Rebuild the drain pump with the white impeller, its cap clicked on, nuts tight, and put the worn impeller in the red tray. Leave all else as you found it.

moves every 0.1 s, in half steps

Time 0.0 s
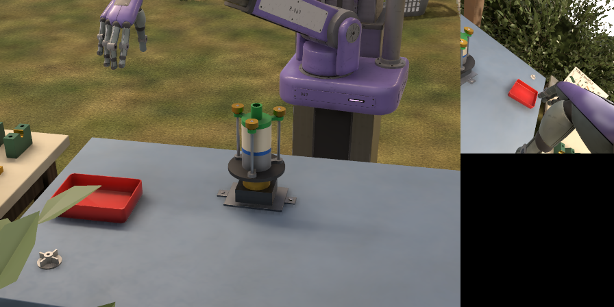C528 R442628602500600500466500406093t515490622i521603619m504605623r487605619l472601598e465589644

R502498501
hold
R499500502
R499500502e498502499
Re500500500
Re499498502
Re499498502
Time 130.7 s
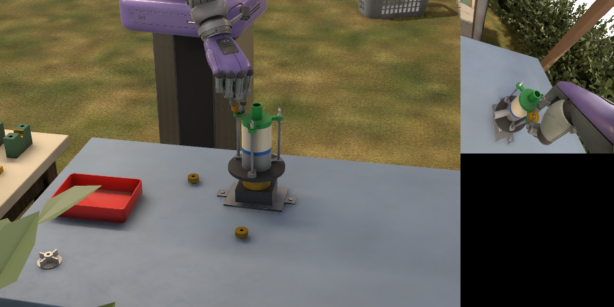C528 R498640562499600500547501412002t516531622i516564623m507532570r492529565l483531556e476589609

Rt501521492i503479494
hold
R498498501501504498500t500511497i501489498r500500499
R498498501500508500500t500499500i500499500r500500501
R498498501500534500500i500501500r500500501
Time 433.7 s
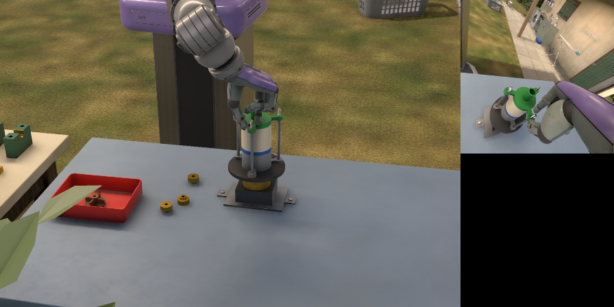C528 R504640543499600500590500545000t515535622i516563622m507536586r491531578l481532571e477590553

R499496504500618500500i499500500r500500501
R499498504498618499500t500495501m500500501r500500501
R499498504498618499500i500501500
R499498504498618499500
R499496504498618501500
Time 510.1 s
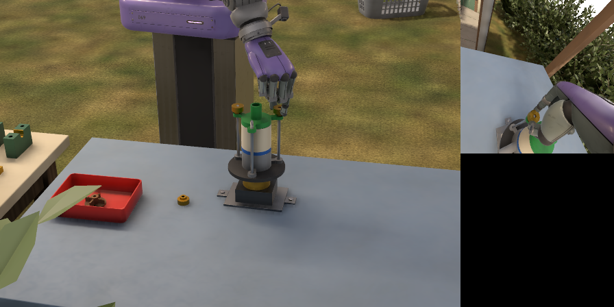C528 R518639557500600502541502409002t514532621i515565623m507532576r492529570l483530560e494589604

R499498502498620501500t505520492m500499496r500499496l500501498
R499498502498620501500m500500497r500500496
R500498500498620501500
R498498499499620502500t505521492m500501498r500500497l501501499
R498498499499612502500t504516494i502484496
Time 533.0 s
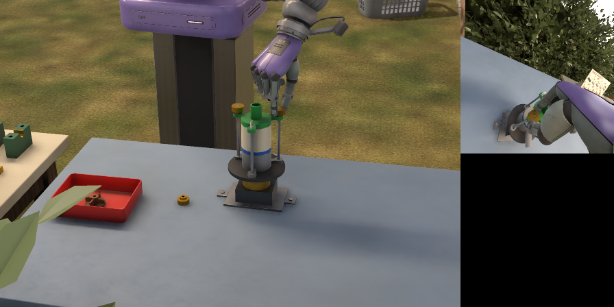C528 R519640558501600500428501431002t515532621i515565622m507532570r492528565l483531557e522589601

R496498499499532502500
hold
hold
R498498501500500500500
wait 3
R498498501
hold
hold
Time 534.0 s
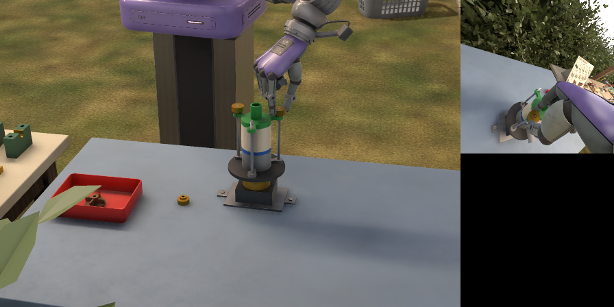C528 R519640558501600499419500442002t515532622i515565622m507533570r492529565l483531557e525590598

Rt504521492r500500498
Rt504520492i503484496
R498498501500496500500t501510497i501492499r500500499
R496498499502490501500t499500500i499500500r500500501
R496498499502462501500t499499500i499500500
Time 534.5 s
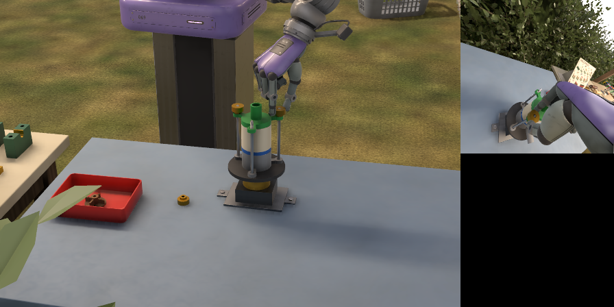C528 R519640557500600500422501437004t516530622i515566623m507533570r492529565l483531557e524589599

R496498499500422500500i500501500
R498498501500392500500t499500500r500500499
R498498501498382499500t499499500i500502500r500500499
R498498501499380498500t499499499i500502500
R498498501499382498500
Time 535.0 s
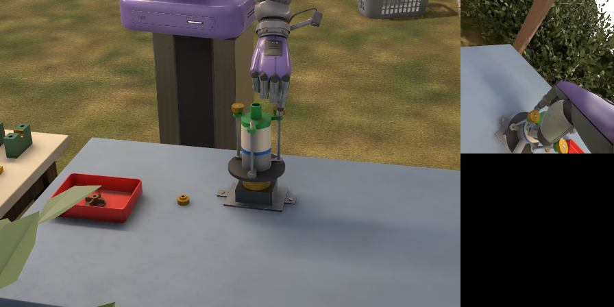C528 R518640558499600502505502400007t515529622i515568623m507533570r493529565l483531557e505590607

R498496501499380498500t500497500i500502500m500500504r499500503l500500503
R498496499499382498500t500499501i500501500m499503514r499501508l499501508
R496496499499380496500t500503500i500494499m499504516r499503512l499501513
R498496499499380496500t500505500
R498496499499408496500t500503499i500496500m500501505l500501506
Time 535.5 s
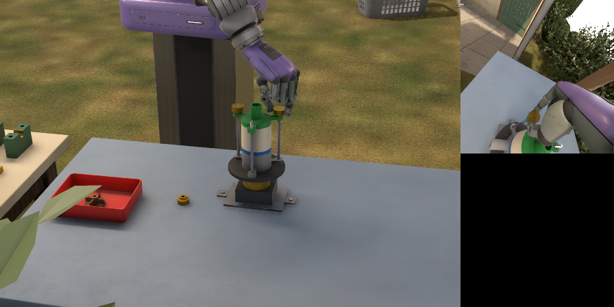C528 R518640557499600500588501453007t515530622i515566623m506536586r491531577l482532569e486589594

R498496499501448496500t501508497i501491498m500499499r500500498l501500500
Rt502516494i503483496m500498496r500499496l501499496
R499498504500498500500t502519493i503479495l502499496
R499496504500508500500m500498496r500499496l502499496
R499496504500514500500m500498496r500499496l502500496
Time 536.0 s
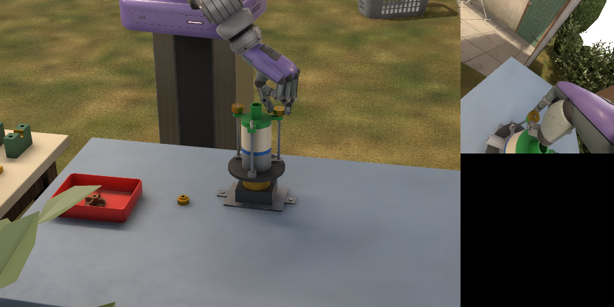C528 R518640557500600500592500462003t515531621i515564622m506534582r492530574l483531565e485590588

R497498503500542500500t502519493m501499496r500499496l501499496
R497498503500580500500m501499496r500499496l501499496
R497498503500608500500m500499496r500499496l500500497
R497498503500618500500t504519493m500499496r500499496
R497498503498620501500m500499496r500499496l500501498
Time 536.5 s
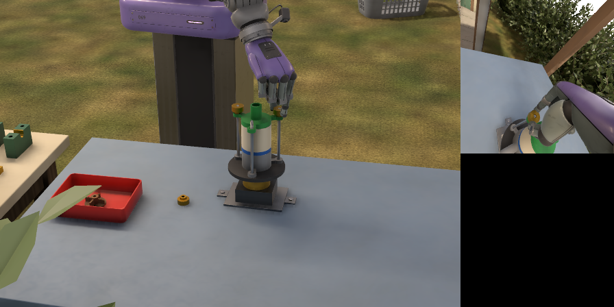C528 R518640557501600502539502408002t513531621i515564622m507532576r492529569l483530559e493589603

R499498504498618501500m500499496r500500496
R499498502498620501500
R499498502499620502500t505519493m500500497r500500496l500500499
R498498501499620504500
R499498502499620504500t505518493i503483495
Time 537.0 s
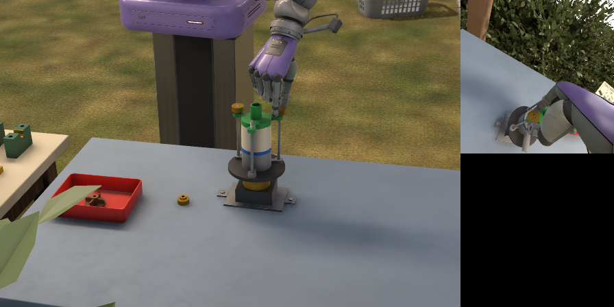C528 R518640557501600500440501420002t515530622i516563622m507532571r492529565l483531557e515589605

R499496502499588502500t501509497i501492498r500500499
R500496500499536502500t499500500i500501500m500500501r500500501
R498498499499474502500
R498498501500422500500t501500500
R497498503500392500500t501500499i499500500
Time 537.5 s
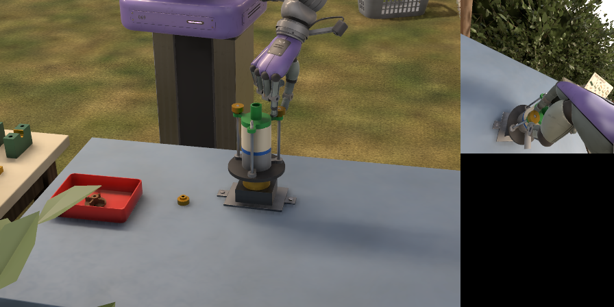C528 R518640557500600501446501416006t514529622i515566623m507532572r492528566l483531557e519590603

R498498501500382500500t500499499i500501500
R499498502501382498500t500495499i500505500m500500502r500500502l500500502
R498498501499380498500t500495500i500505500m500502505r500500503l500499505
R498496501499380498500m500501506r499502506l499501506
R498496499499382498500t501499501i500503500m499504512r499502508l499502512
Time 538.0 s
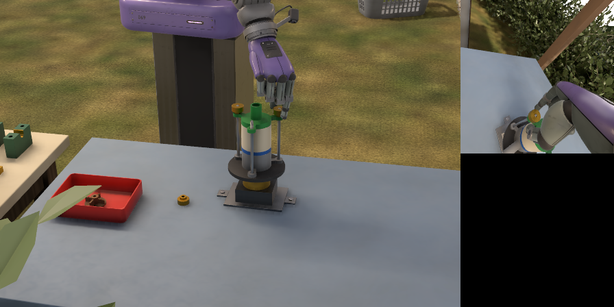C528 R518640558498600501545502411013t514524621i515572623m507533577r492529571l482531562e496590605

R499496498499382496500t501503501i500498500m499503510r499502509
R498496499499380496500t501504501i500494500
R498496499499408496500t500505500i500491499m500501503
R498496499501448496500t500505500i500497500
Rt500504500i500501500
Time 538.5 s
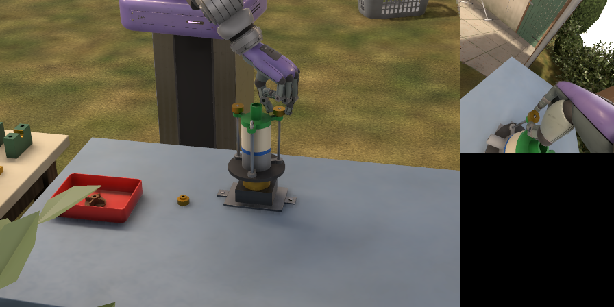C528 R518640557500600500594500465007t515529622i515567623m506536587r491531578l482532570e485590589

Rt500502499i500499500r500500499
R499498502500506500500t501509496i502490498m500499497r500499497l501500498
R499498502500514500500t502517493i503481495m500498496r500499496l502499496
R498498501500544500500t502519493i503480495m500498496r500499496
R498498501500582500500m500498496r500499496l502500496
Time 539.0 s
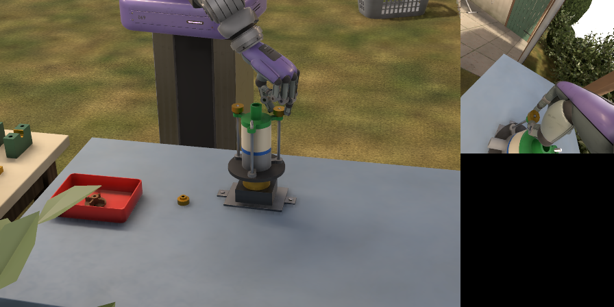C528 R518640557500600501584501446003t515532621i516565622m506534583r491530575l483531566e485590591

R499498504500608500500i502482495m500498496r500499496l502500496
R499498504499616502500m500499496r500499496l501499496
R499498502498618501500m500499496r500499496l501499496
R498498501498618501500i503481495m500499496r500499496l500499496
R498498501498620501500t503517493m500499496r500499496
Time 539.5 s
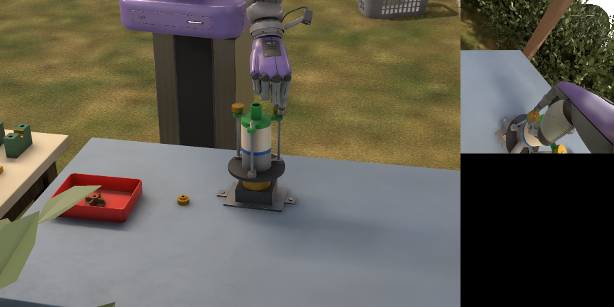C528 R518640558501600501498501400002t515532621i515565622m506532577r492528570l484530560e501590607

R498498499499620502500m500499496r500499496l500500498
R498498499499618502500m500499496r500500496l500501498
R498498499499618502500
R498498501501590504500m500500497r500500497
R498496501501548504500
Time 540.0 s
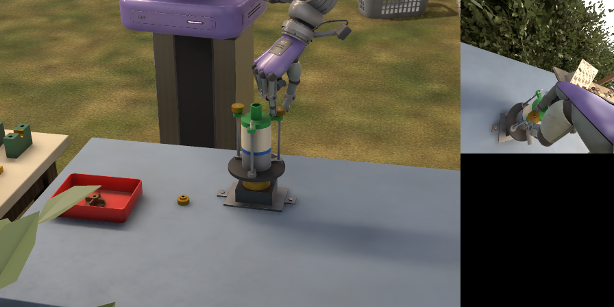C528 R518640557501600499422501437002t515531621i516564622m507532573r492528566l483531557e523590599

Rt503519493i503483495m500501498r500500497
R498498501
hold
R498498499500498500500t501514495i501488497
R498498499500494500500t500504499i500497499r500500499
R498498501500480500500t500499500i500501500r500500501
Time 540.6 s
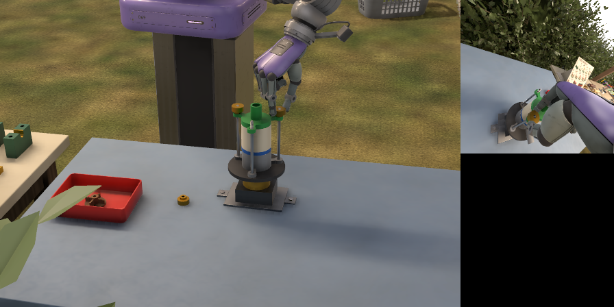C528 R518640557500600500420500440003t515530621i516564622m507533571r492528565l483531557e524590598

R498498501501442498500
R498498501501404498500t500499500i500501500
R498498501500386500500i500501500r500500499
R499498502498382499500t500498500i500502500r500500499
R498498501499380498500
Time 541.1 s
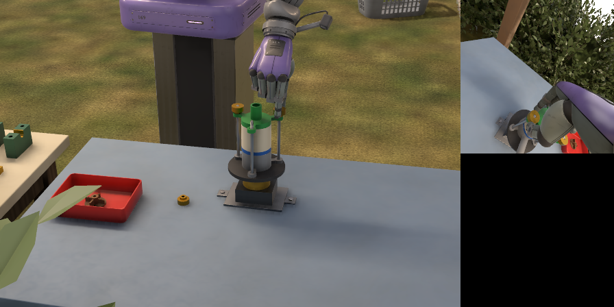C528 R518640557499600501484501401007t516528622i516567622m507533571r492528566l483531557e507590607

R498496501499382498500
R496496501499380498500t500498500i500501500m500500503r500500502l500500502
R498496499499382498500t500502500i499503500m500504516r499503512l499501514
R498498499501382496500t500505500i499505500
R498496499501390496500
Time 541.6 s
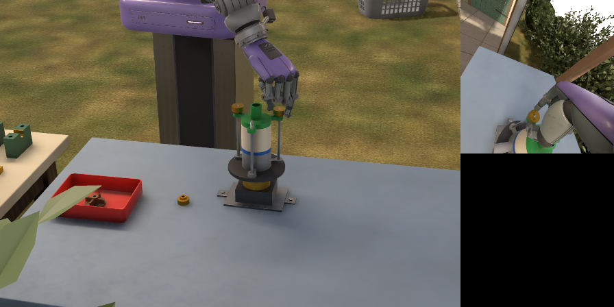C528 R518640558498600500577502436010t516528622i515571623m507535583r491530576l482531567e488590596

R498496499501426496500i500504500
R499496502501466496500t500502499i500498500l500501501
Rt500509497i501490499m500499497r500499497l501500498
R499498502500502500500t501516494i502482497m500498496r501499496l502499496
R500498500500512500500t502519493i502482496m500498496r501499496l502499496
